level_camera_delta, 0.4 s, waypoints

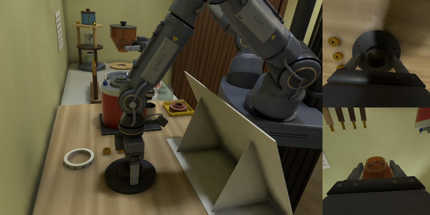R -164 208 1090, -85 0 -53, 53 0 -85, 79. L -55 445 524, 0 100 0, 29 0 -96, 90. Base. Camera 470, 3 42 91, 100 -7 0

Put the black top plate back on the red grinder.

R500500500500500500498 L500500500501500500467 B500500500
